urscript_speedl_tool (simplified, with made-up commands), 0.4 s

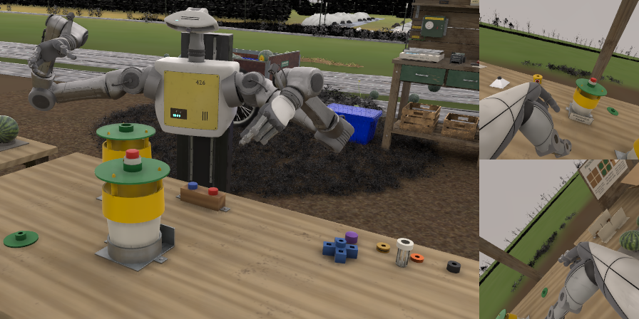R -590 215 1531, 47 25 -85, -88 21 -43, 104, tips 9 -10 133, 25 112 135, 7 113 135, -11 113 131. L 28 334 1143, -72 70 1, 2 0 100, 39, tips 12 -13 134, 16 -89 136, 7 -47 80, -11 -44 71. Base. Camera 1348, 2 33 94, 100 -5 0

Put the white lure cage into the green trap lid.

right: speedl(in_tool([0.000, -0.001, 0.000, 0.00, 0.00, 0.00]), a=5)
right: rq_move(0)
right: set_thumb([0.000, 0.000, 0.000])
right: set_index([0.000, 0.000, 0.000])
right: set_middle([0.000, 0.000, 0.000])
right: set_ring([0.000, 0.000, 0.000])
left: speedl(in_tool([-0.187, -0.068, -0.133, 0.38, 0.02, -0.35]), a=5)
left: rq_move(159)
left: set_thumb([0.000, 0.000, 0.000])
left: set_index([0.000, 0.000, 0.000])
left: set_middle([0.000, 0.000, 0.000])
left: set_ring([0.000, 0.000, 0.000])
set_base([0.000, 0.000, 0.000])
